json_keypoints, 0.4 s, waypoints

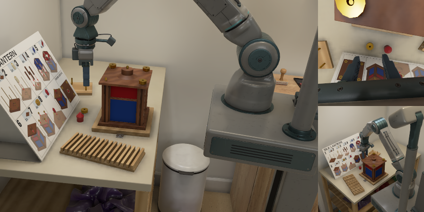R 615 -39 134, 0 -1 -100, -39 92 0, 45. Base. Camera 171 1045 619, 14 -89 -44, -98 -20 8
{"arm": {"points": [614.9, -38.2, 254.2, 627.2, -69.0, 134.4, 602.0, -8.8, 134.1]}, "base": [0.0, 0.0, 0.000]}

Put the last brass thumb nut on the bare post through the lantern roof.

{"arm": {"points": [624.9, -37.8, 134.0, 636.9, -69.3, 14.3, 612.9, -8.6, 13.7]}, "base": [0.1, 0.0, 0.000]}
